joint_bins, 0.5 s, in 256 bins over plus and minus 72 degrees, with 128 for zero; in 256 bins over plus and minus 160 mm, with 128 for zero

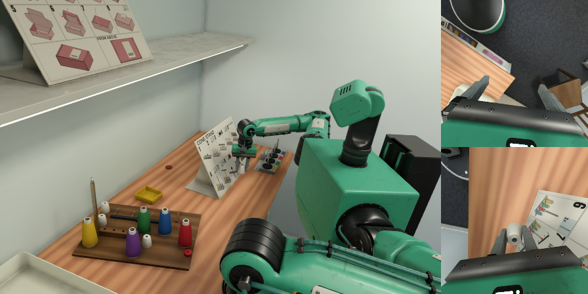R joints 95 117 -100 133 -95 88 -71, 272 -531 137, 1 0 -100, 100 -3 1, 33. L joints 2 116 11 108 119 -94 22, 432 488 385, 0 0 -100, 0 100 0, 110. Torso joints 578. Base. Camera 516 779 881, -9 -90 -43, -99 6 8

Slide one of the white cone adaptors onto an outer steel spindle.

128 152 136 113 131 133 114 53 128 128 128 128 128 128 128 255 129 128 128 128
